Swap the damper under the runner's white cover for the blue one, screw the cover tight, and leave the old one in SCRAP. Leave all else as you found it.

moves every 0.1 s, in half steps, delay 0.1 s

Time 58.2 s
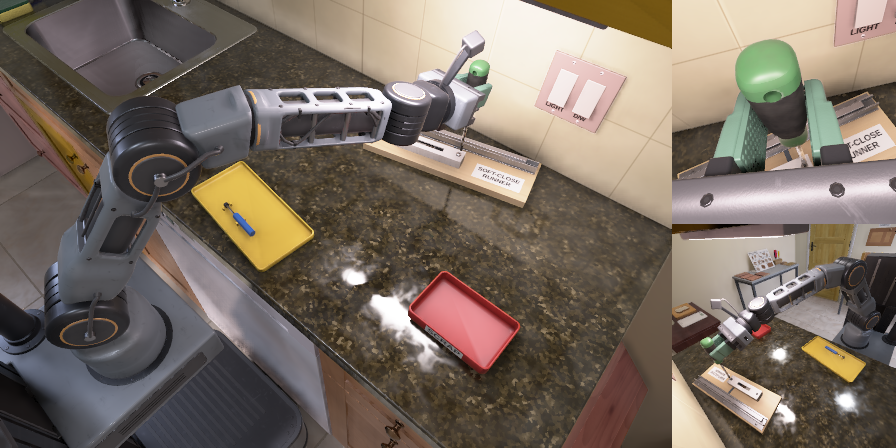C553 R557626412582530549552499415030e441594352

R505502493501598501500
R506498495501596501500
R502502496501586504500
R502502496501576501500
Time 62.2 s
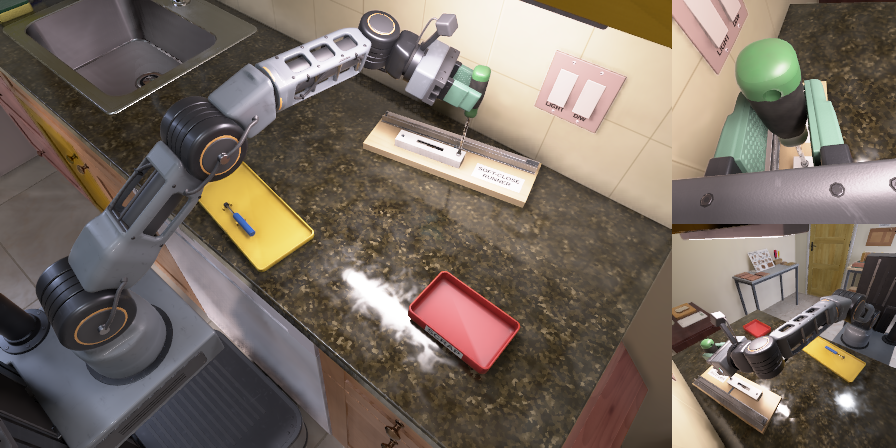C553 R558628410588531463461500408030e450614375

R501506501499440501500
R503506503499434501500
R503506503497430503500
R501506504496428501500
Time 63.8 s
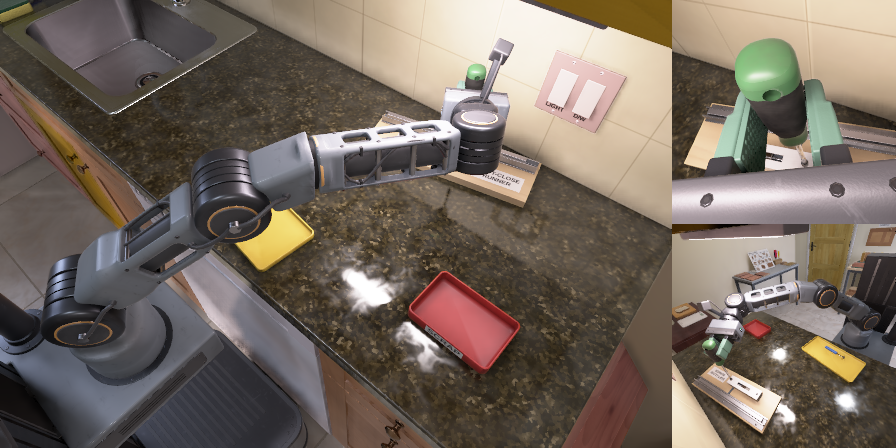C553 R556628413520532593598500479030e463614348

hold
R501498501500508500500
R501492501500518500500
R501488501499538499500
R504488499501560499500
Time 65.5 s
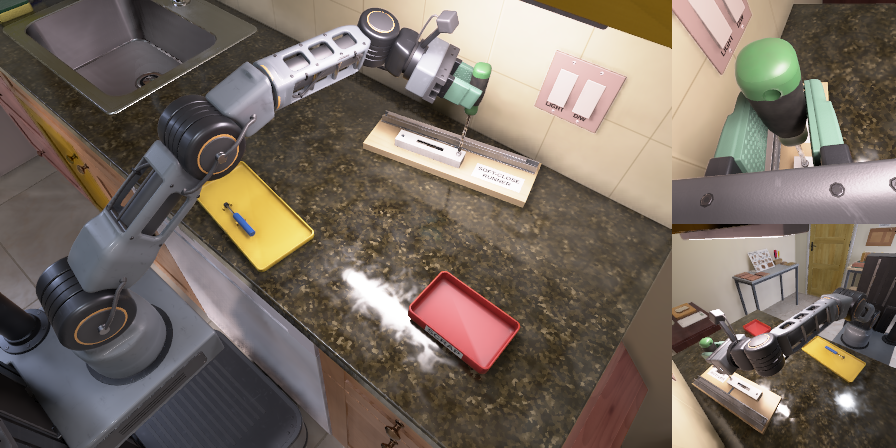C553 R558627410586532459457499410030e450616376

R501508501499474499500
R501506501500454500500
R501506501501440501500
R503506503499432501500
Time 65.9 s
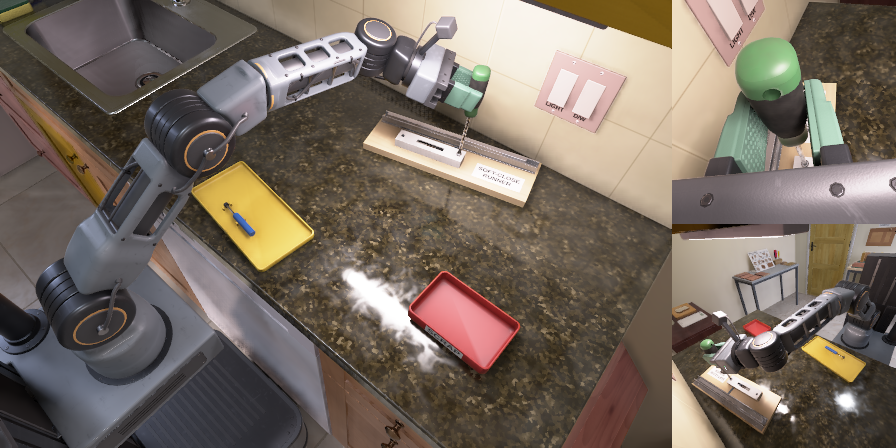C553 R558628411592531476475500403030e446606370

R501506504497430503500
R501506504499428501500
R500508506497428500500
R498508507496430498500
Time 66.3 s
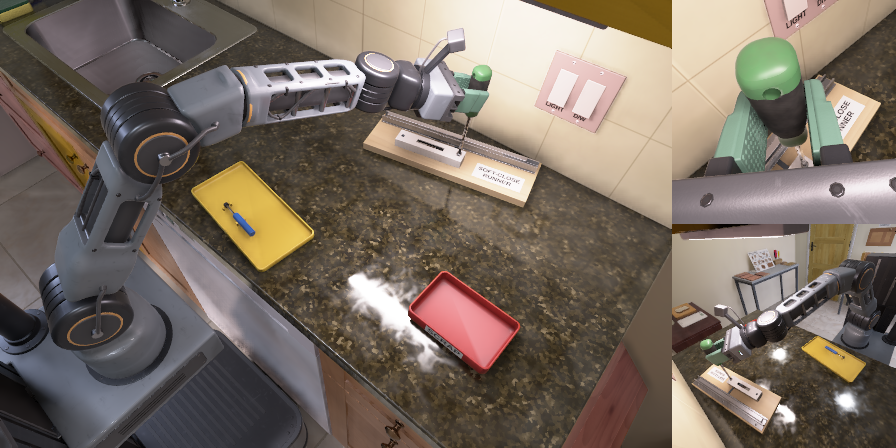C553 R558628412589531532534501406030e441594355

R497508505496430498500
R497508505497428500500
R498506504497430500500
R497506503496432498500
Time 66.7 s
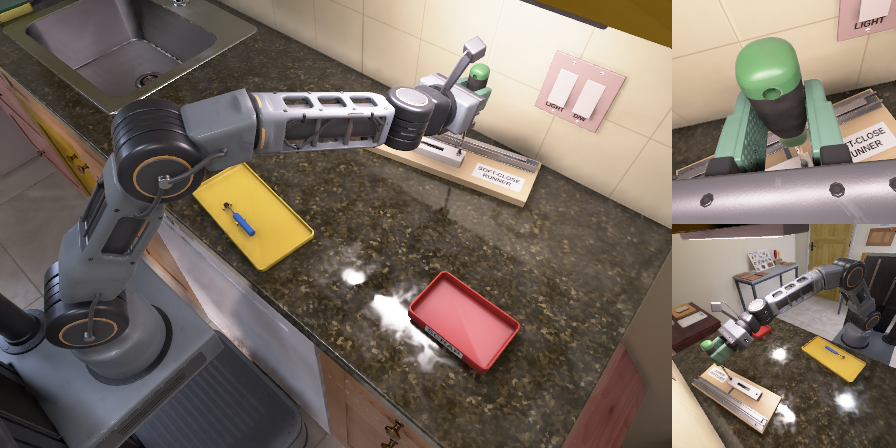C553 R557628413560531574577500437030e449599349

R497506503496436498500
R499504501499444499500
R499500501499470499500
R497494500500500497500
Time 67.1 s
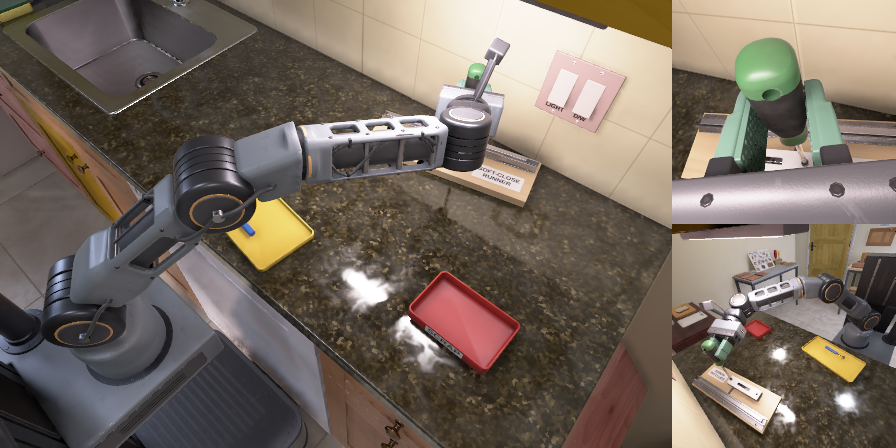C553 R556628413526532591596500473030e461611348

R500488500500528497500
R503486500500554500500
R504492499501574499500
R504496496503588497500
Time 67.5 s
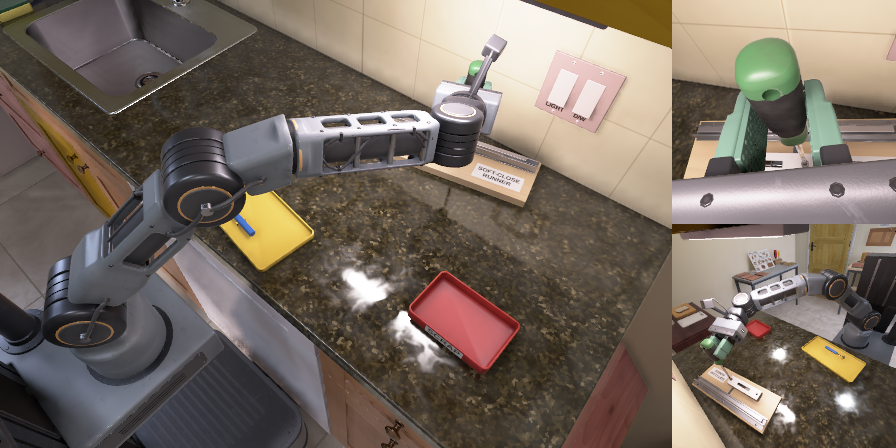C553 R556626413542532585590500456030e454603348

R506498495501596499500
R505500493501598501500
R505500493501596501500
R506500495500596503500
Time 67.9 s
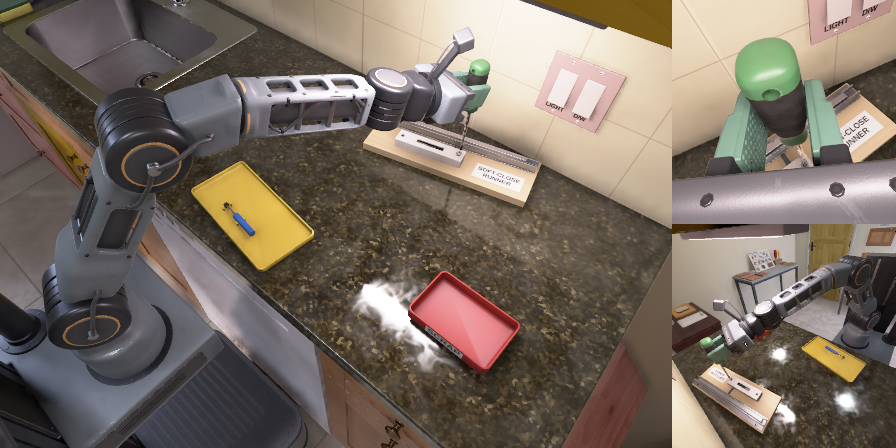C553 R557626412587530539541499409030e440594354

R504500496500590503500
R503502497501578501500
R500502497503562500500
R499506499501542499500
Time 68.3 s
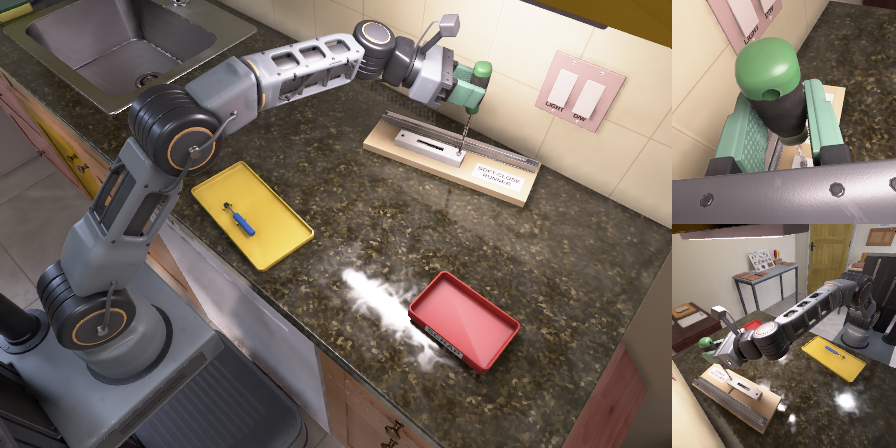C553 R558626410590532472470499404030e448610373

R499508499500522500500
R500510500500502500500
R501508501499480499500
R501506501499458499500
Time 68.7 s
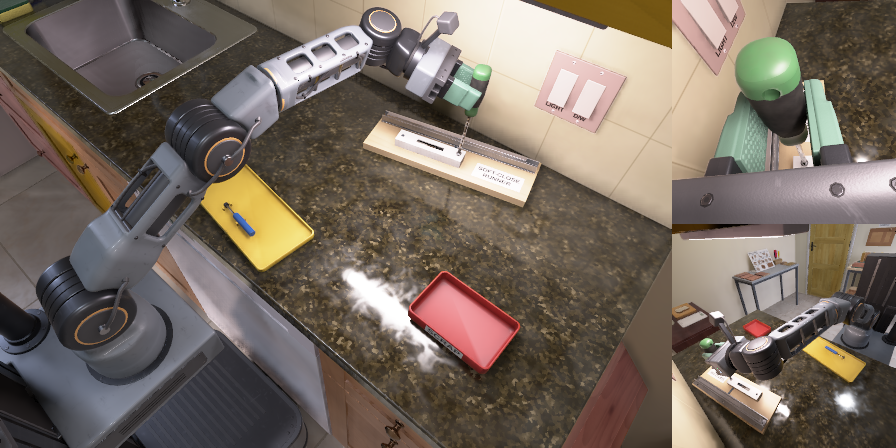C553 R558627410586532460458500409030e450615376

R503506500500444500500
R504506502499434501500
R503506503497430503500
R501506504497430500500
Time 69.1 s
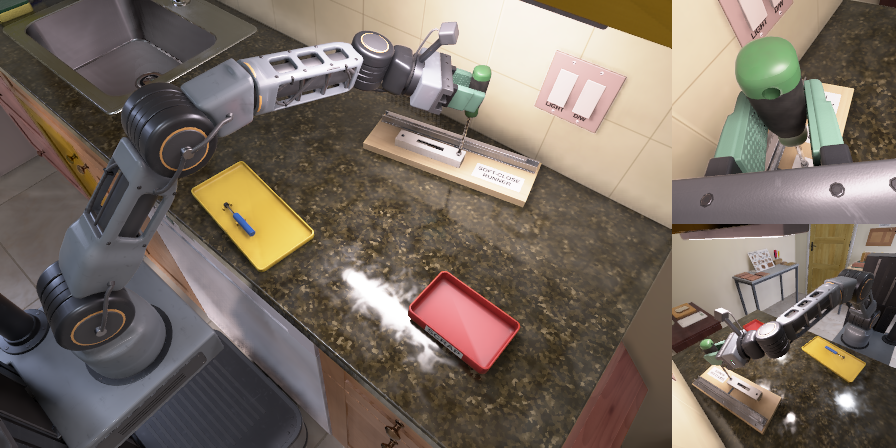C553 R558628411595531503503500400030e441597361

R498506504497428500500
R497506505496428501500
R496506504496428501500
R494506503496428498500
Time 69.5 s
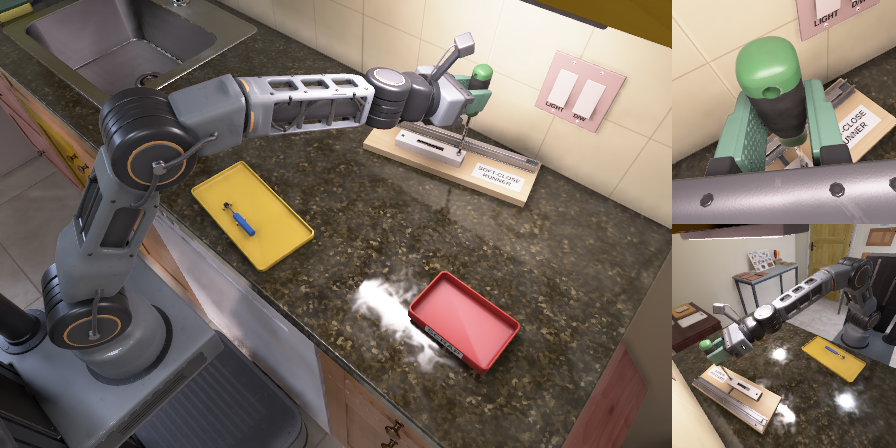C553 R558628412583531546548500412030e442595353

R494506503496430498500
R496506504496430498500
R497506503496434498500
R496504501499442499500
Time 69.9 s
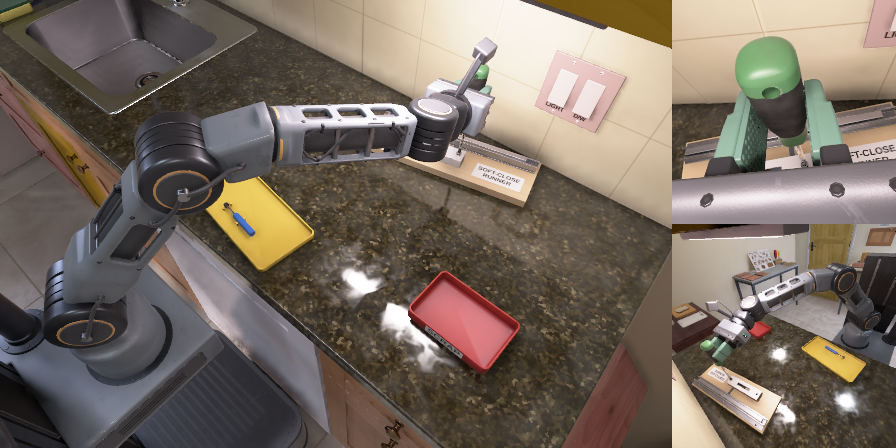C553 R557628413543531585589500455030e456605348

R497504500499458499500
R500504500499478499500
R500504500
hold
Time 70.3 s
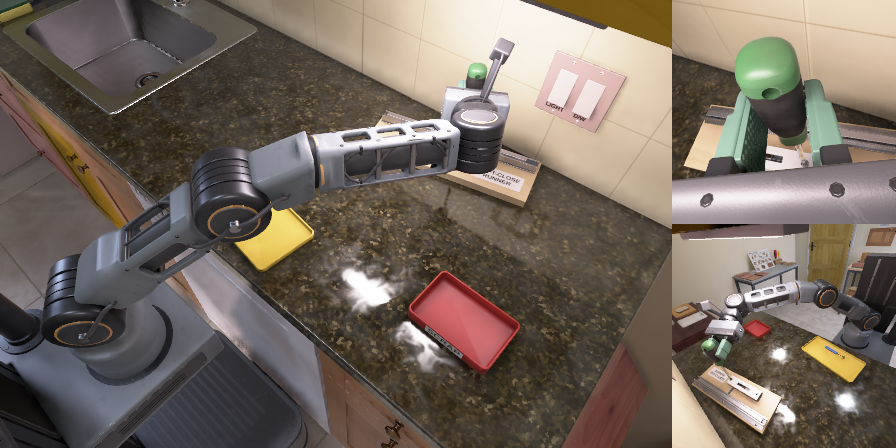C553 R556628413520532593598500479030e463614348

hold
R501498501499508499500
R501492501500520500500
R503488500500540500500
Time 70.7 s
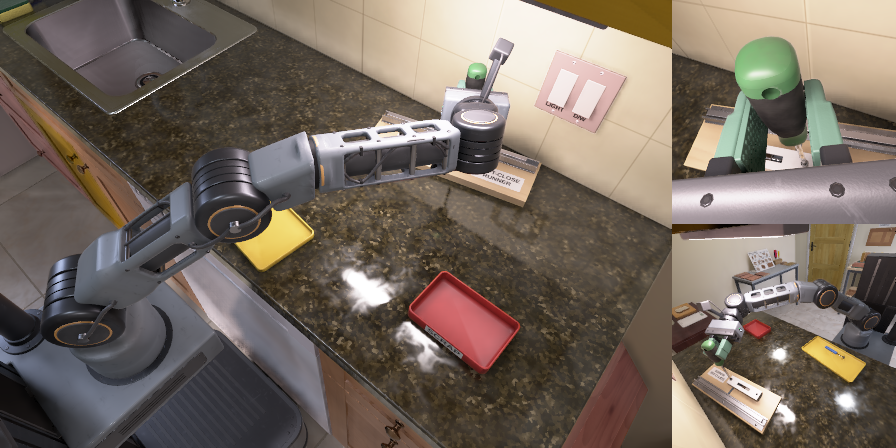C553 R556628413522532592597500477030e462613348

R504488499501560499500
R503492497501578499500
R503498495501590499500
R503500495501596499500
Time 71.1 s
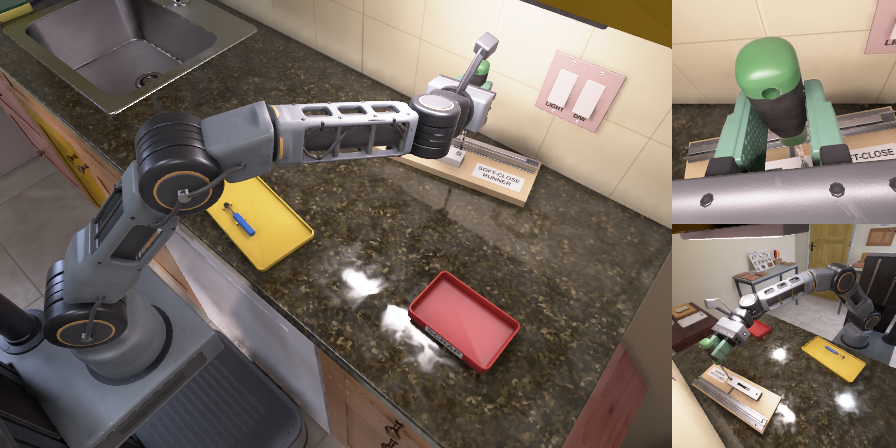C553 R557626413559531575579499438030e448598349

R505500493501598501500
R505500493503598503500
R506502495500596503500
R503500497500584503500
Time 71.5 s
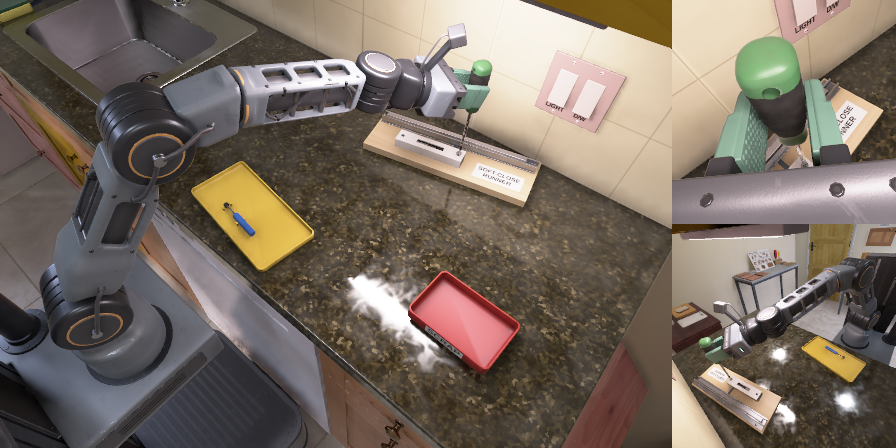C553 R558626411595531508509500400030e442599363

R500502497501572501500
R499502496501556499500
R499508499500536500500
R499510499
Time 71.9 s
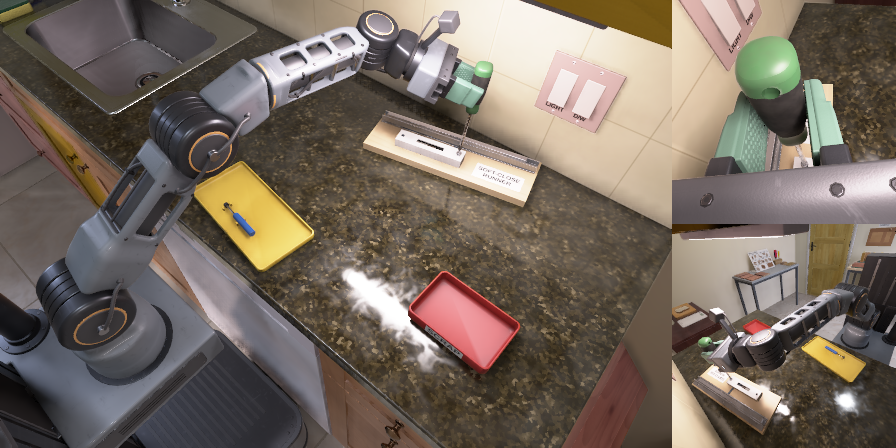C553 R558626410587532462461499408030e450615376

R500510500501496499500
R501508501500474500500
R503506503499454501500
R503506503500440500500
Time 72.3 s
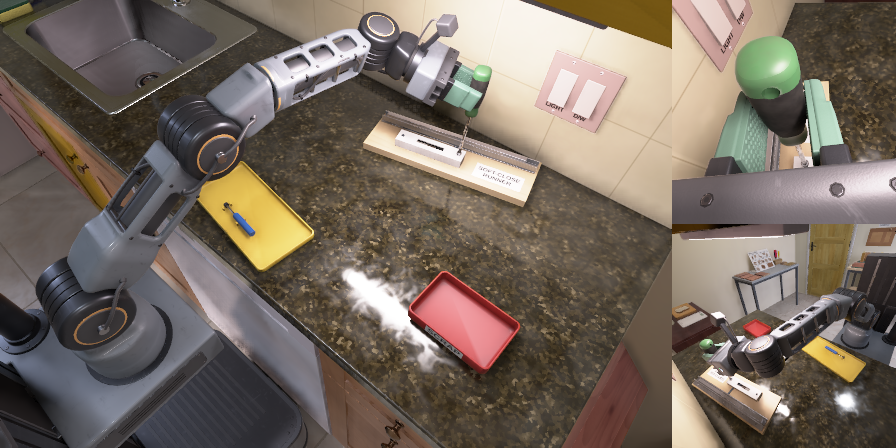C553 R558628411589531467466499406030e448611373

R503506503499432501500
R501506504499430501500
R500506506499430501500
R498506507497428500500
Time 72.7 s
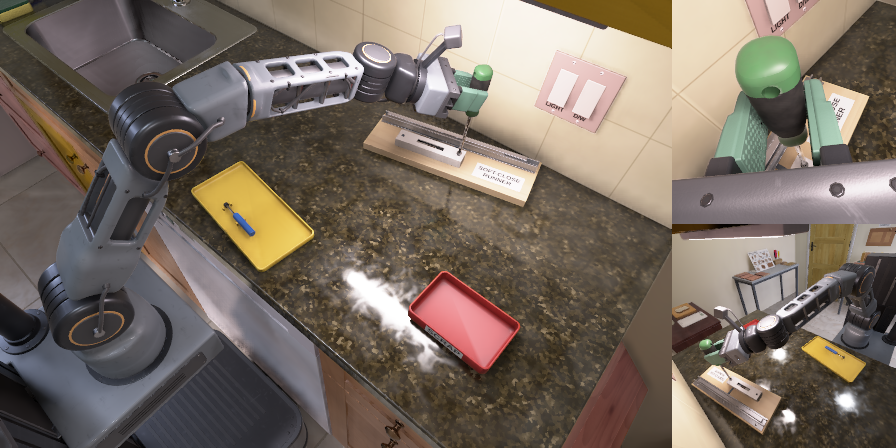C553 R558628411594531513514500401030e441597360

R497508505497428500500
R496506504497428500500
R496506504496428498500
R496506504496430498500
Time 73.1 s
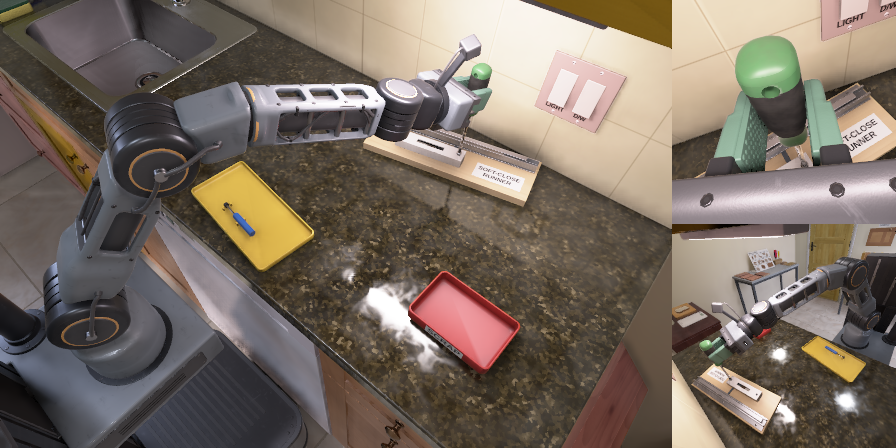C553 R558628413574531560563500422030e444595351

R497506503497432500500
R497506503497436500500
R497504503499444499500
R499500501497468497500
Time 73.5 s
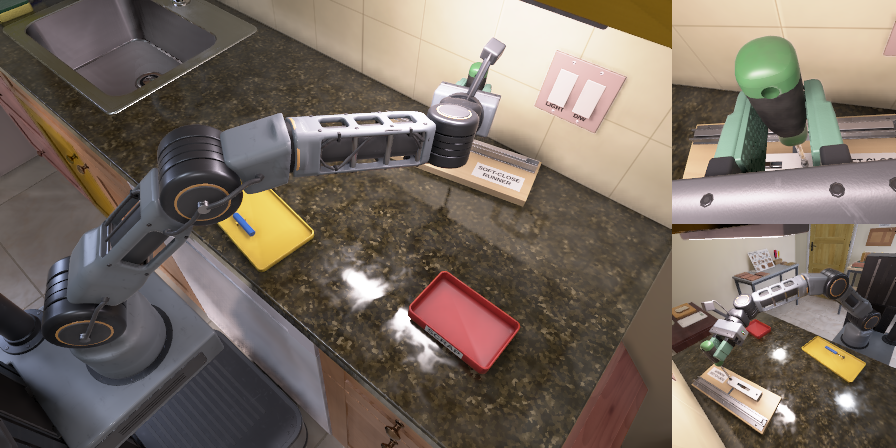C553 R556628413530532590595500468030e461611348

R499494499499498499500
R501488499500530497500
R503486500500554497500
R501492499501574499500
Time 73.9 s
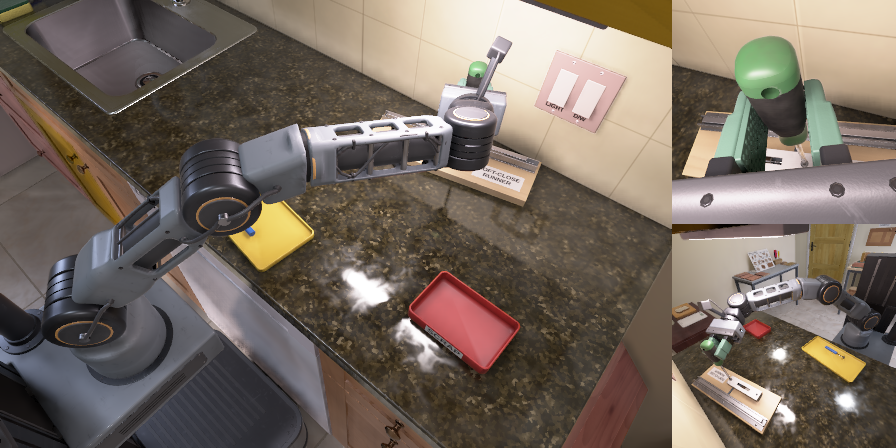C553 R556627413532531590594500467030e458608348

R504496496503588497500
R505498493501596499500
R505500493501598501500
R505500493503598503500
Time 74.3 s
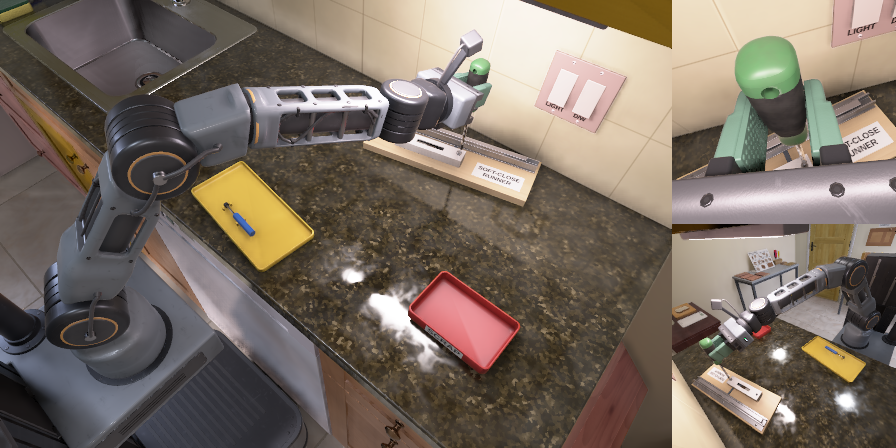C553 R557626412583530546549499413030e440594354

R506500495501598504500
R504500496500590503500
R502500496501576501500
R499502496500560500500
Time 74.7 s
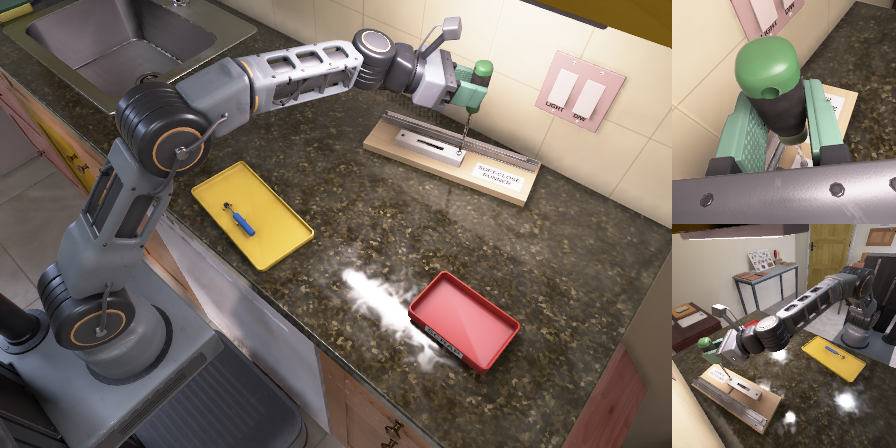C553 R558626411594532489489499401030e443601366

R499506499500542500500
R500508500501522499500
R500510500501502499500
R500508500499482499500
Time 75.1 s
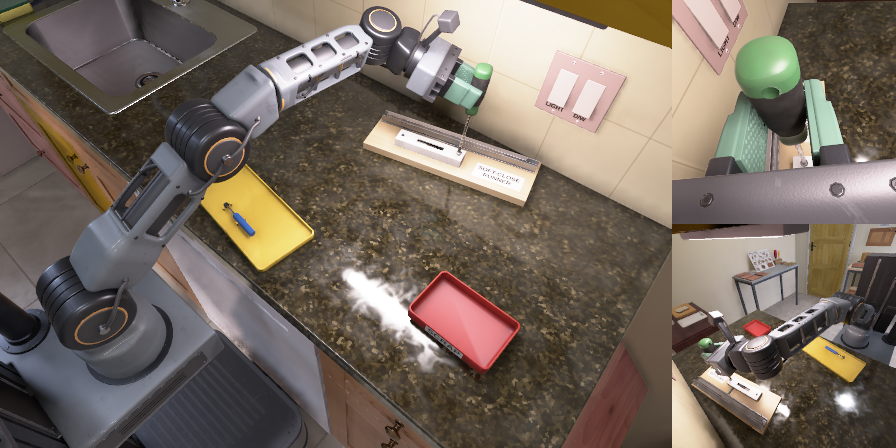C553 R558627410586532459457499410030e451616376

R501506501497460500500
R503506500499442501500
R501506501499434501500
R501506504499430501500
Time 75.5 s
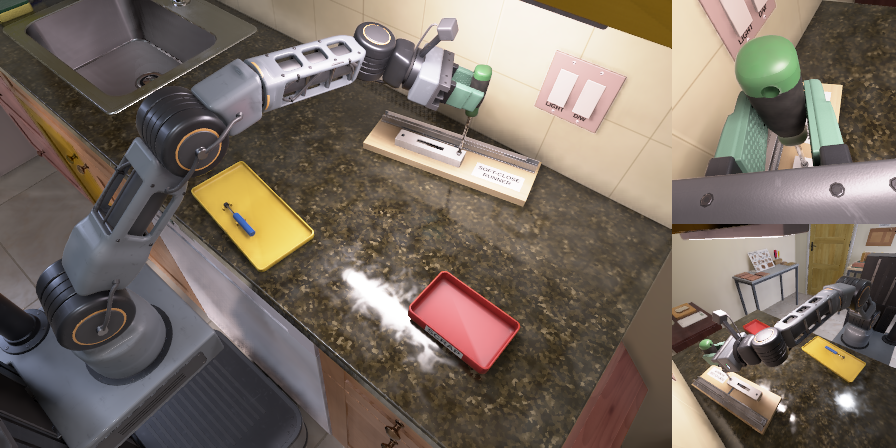C553 R558628411595531490490500401030e443600364

R501506504497428503500
R498506504497428500500
R497506505497430500500
R496506504496430501500
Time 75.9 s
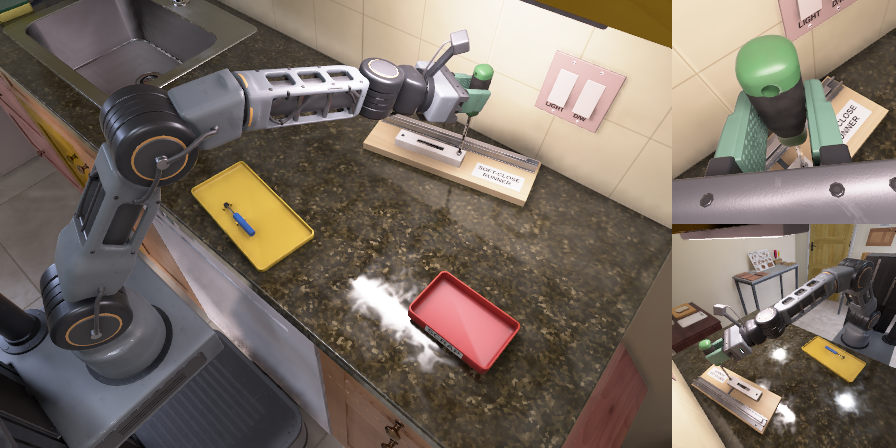C553 R558628412589531535536500407030e441595355

R496506504496428498500
R494506503496428498500
R494506503496430498500
R497506503496434498500
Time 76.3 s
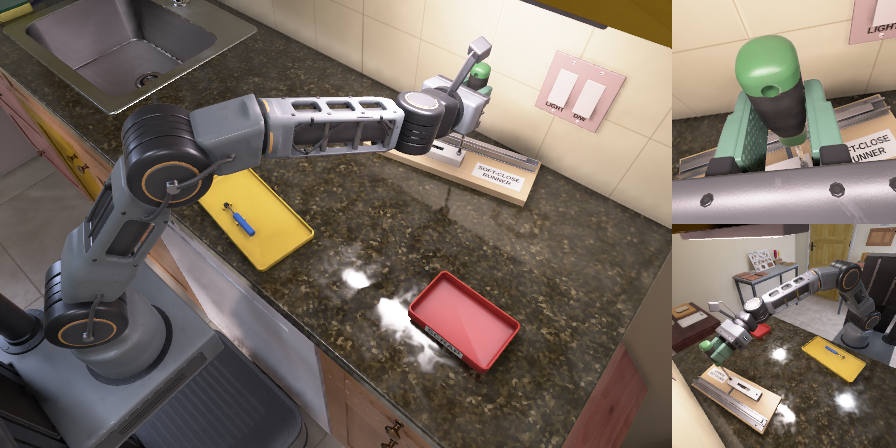C553 R557628413553531579583500444030e452601349

R497504503497442500500
R497504500499458499500
R499504499500478497500
hold
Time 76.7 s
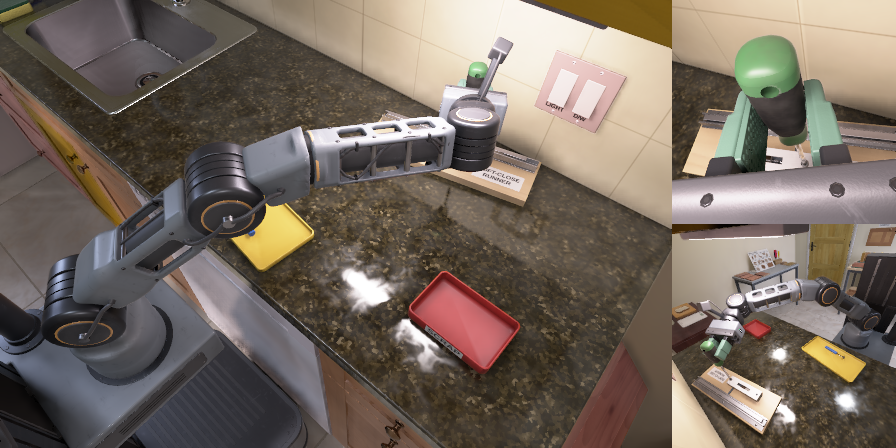C553 R556628414522532592597500476030e462613348

R501504501499500499500
hold
hold
R501498501500508500500
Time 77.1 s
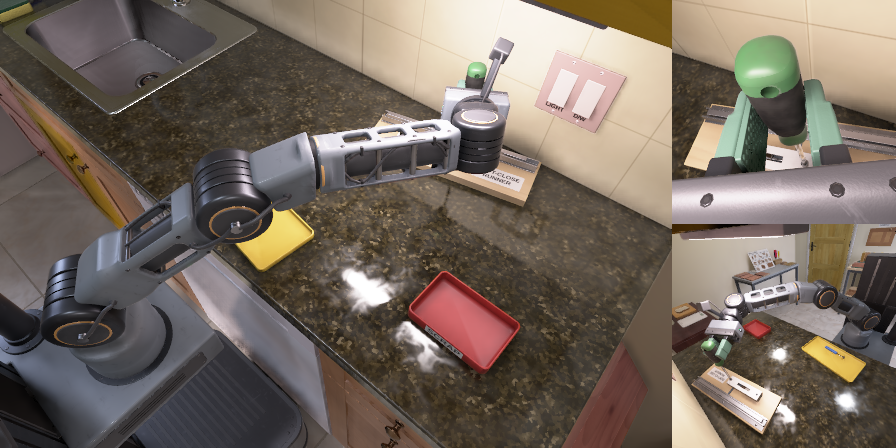C553 R556628413520531593598500479029e463614348

R501492501500518500500
R501488501499538499500
R504488499501560499500
R503492497501580499500
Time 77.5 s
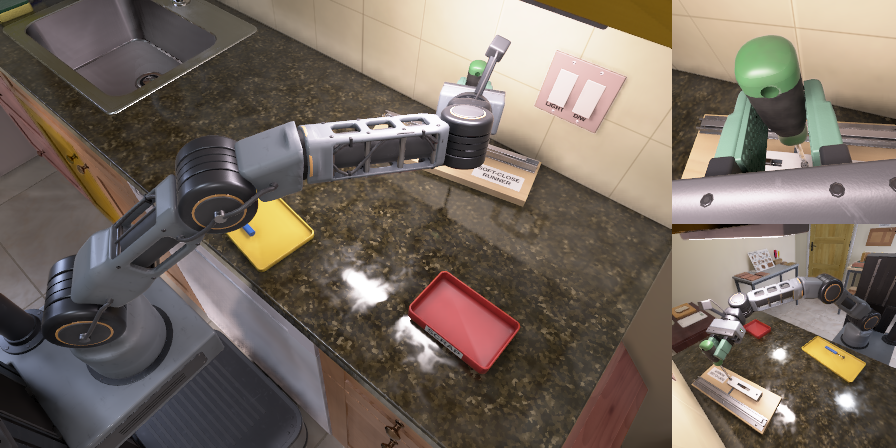C553 R557626414540531586591500458029e453602348

R504498496501592499500
R505498493501596499500
R505500490503598500500
R506500492501598501500
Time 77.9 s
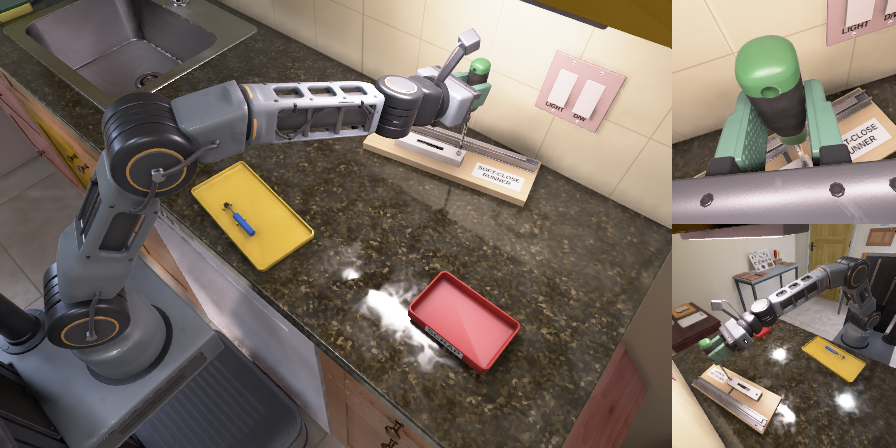C553 R557626413582530549552499415029e441594353

R506500495501596504500
R503502497501586504500
R500502497501574501500
R497504497500554500500
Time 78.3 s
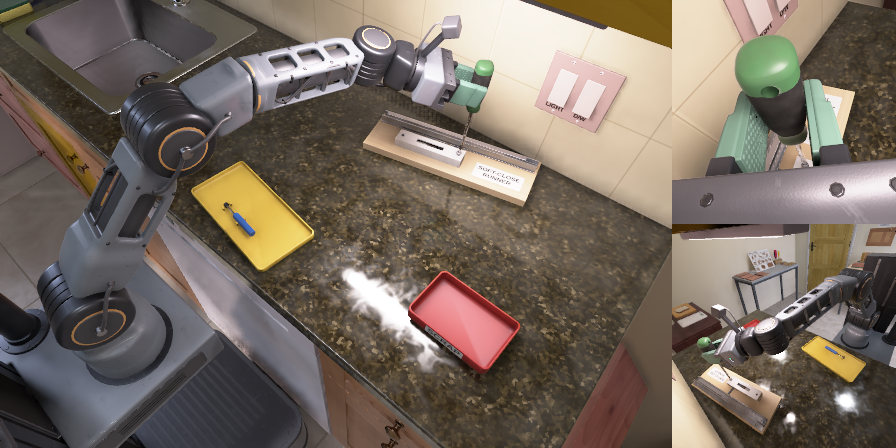C553 R558626411592532479478499402029e447608371

R499508499500536500500
R500508497
R501512501500496500500
R501506501500474500500
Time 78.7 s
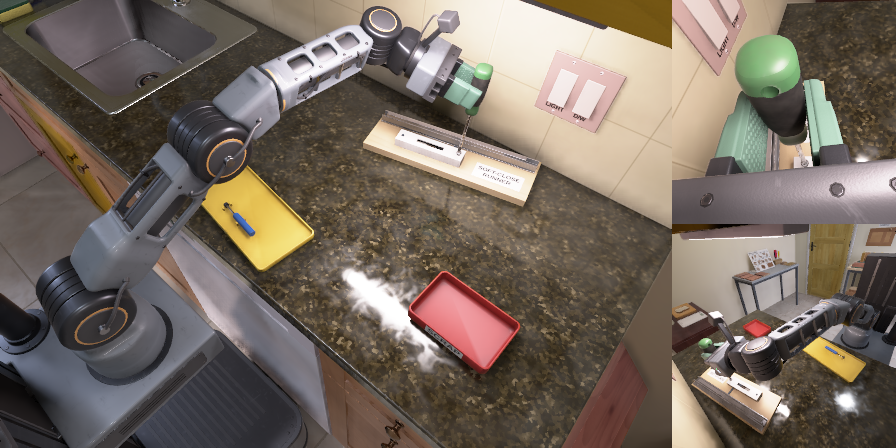C553 R558627411586532459457499410030e451617376

R503506503500454500500
R501506501500440500500
R500506503499432501500
R501506504499428501500
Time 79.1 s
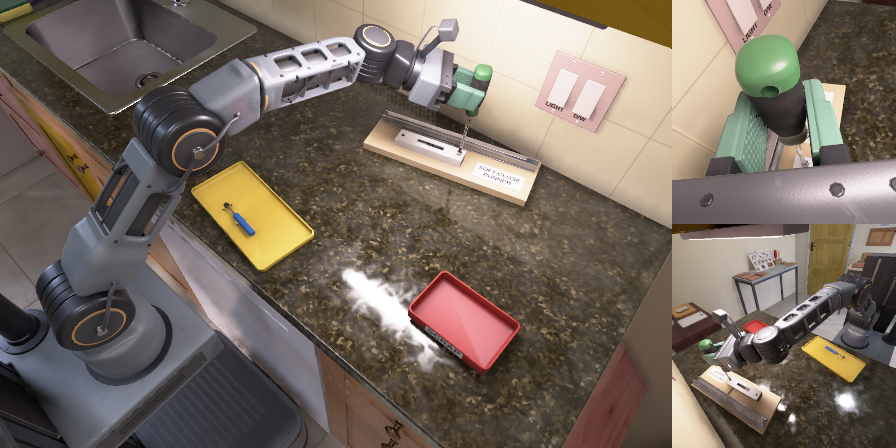C553 R558628411595531494493500400030e442599363

R501506504497428500500
R500508506497430500500
R497508505496430501500
R497508505497428500500
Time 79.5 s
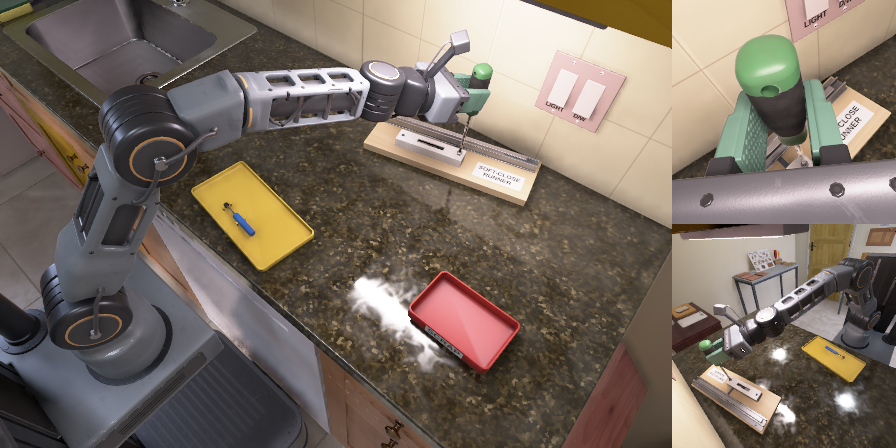C553 R558628413585531543546500411029e442595353

R496508504497428500500
R498506504497430500500
R498506504497432500500
R497506503497436500500
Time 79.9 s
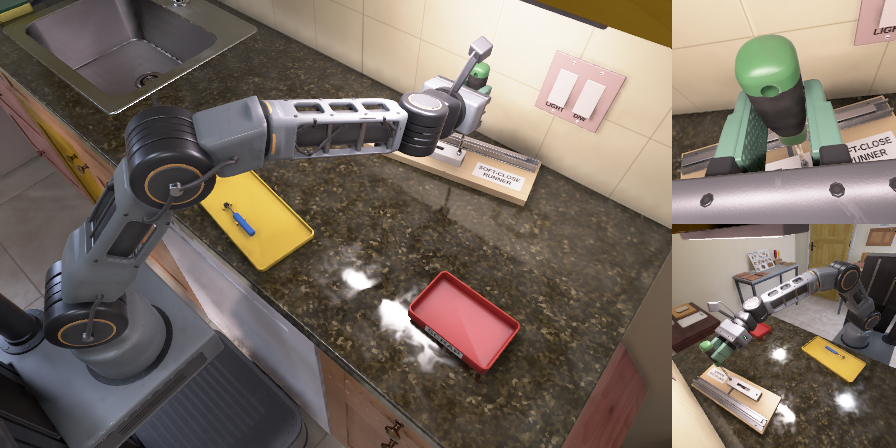C553 R557628413556531577581500442029e449599349

R497504503499444499500
R497500500499468499500
R499494499499498499500
R500488500499530499500
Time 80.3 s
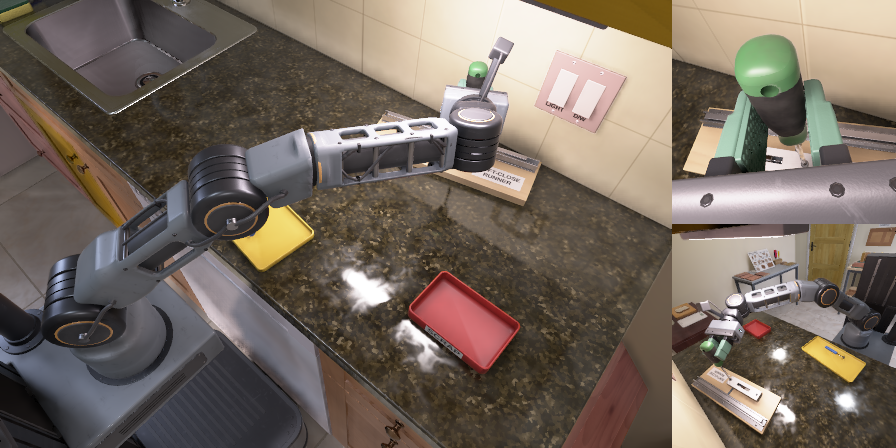C553 R556628414522532592597500476029e462613348

R501486499500554500500
R503490497501574499500
R504496496503590497500
R503498495503596497500
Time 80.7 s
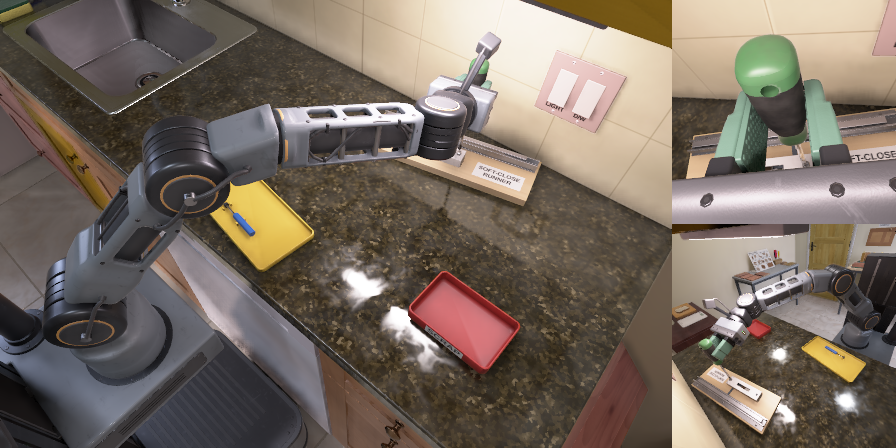C553 R557626413554531578582500443029e449599349

R505500493501598501500
R506502492500598503500
R507500493500598503500
R504498496500590503500
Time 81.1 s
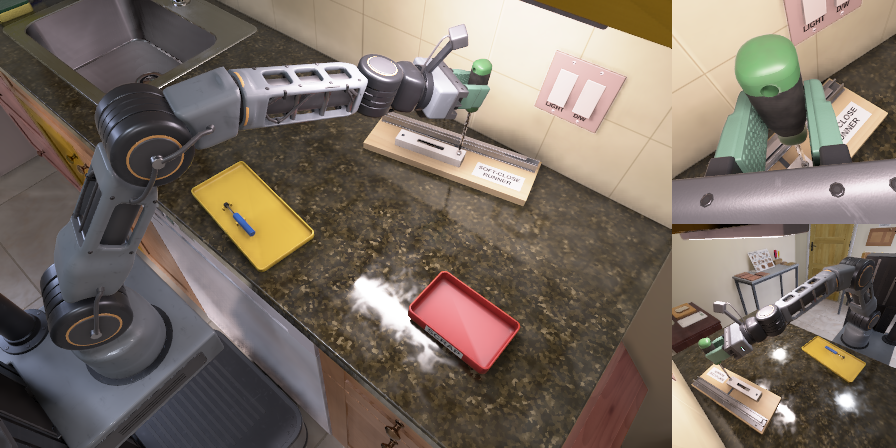C553 R558626412594531513514499401029e441598362

R502502496501576501500
R499502496500560500500
R499506499500542500500
R499508499501522499500
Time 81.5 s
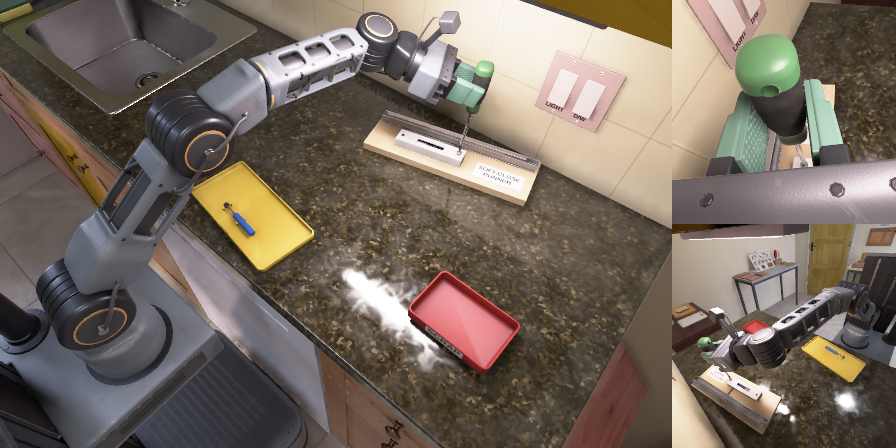C553 R558626411589532468466499406029e448611373

R500510500501502499500
R501508501500482500500
R503506503499460501500
R501506501500442500500
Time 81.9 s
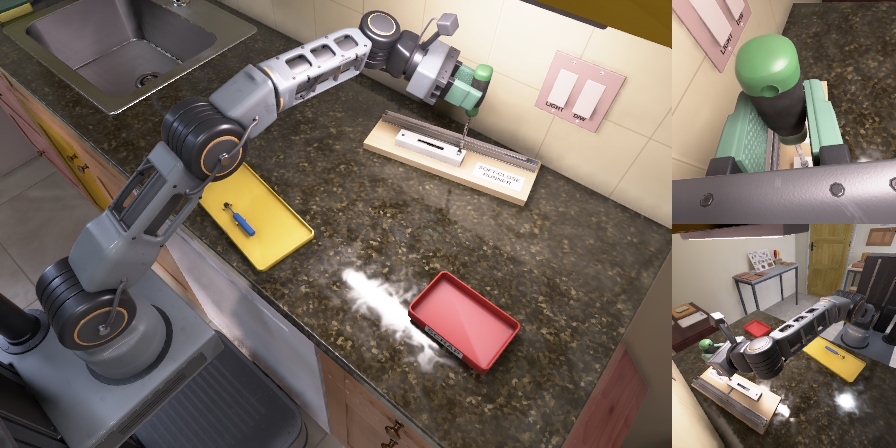C553 R558628411588531465463499407029e449613374

R501506501500434500500
R500506503499430501500
R500506506497428500500
R500506506497428500500
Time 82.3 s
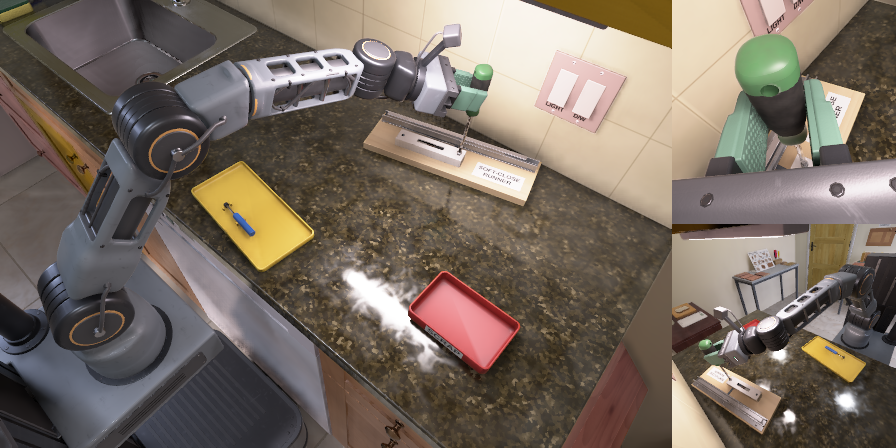C553 R558628412594531516517500401029e441596358

R500506506497430500500
R497506505497430500500
R497506505497428500500
R498506504497428500500
